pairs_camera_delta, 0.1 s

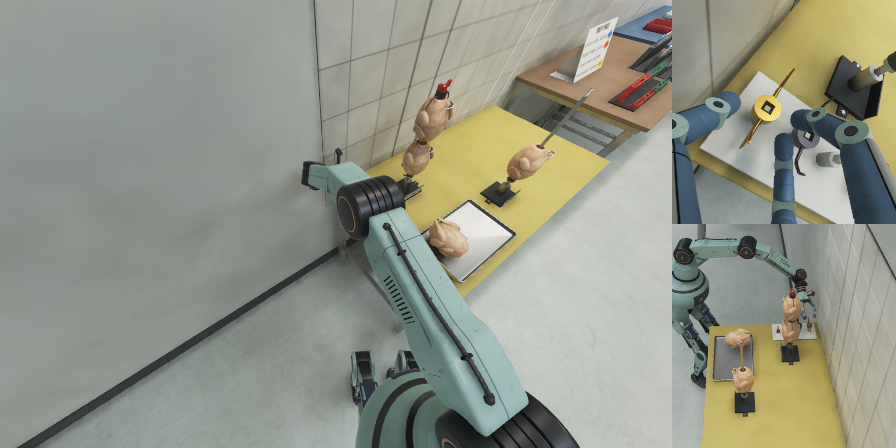R 72 -185 919, 57 -11 81, 69 60 -41, 38, tips 0 -50 147, 13 8 147, -13 8 147. Base. Head 0 56. Camera 754, 0 -56 -83

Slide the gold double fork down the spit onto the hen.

position x=+11 y=+4 z=+23 rotation rx=+0.2 ry=-0.1 rz=-0.1 grip=+1 thumb thumb_x=+0 thumb_y=+0 thumb_z=+0 index index_x=+0 index_y=+0 index_z=+0 middle middle_x=+0 middle_y=+0 middle_z=+0
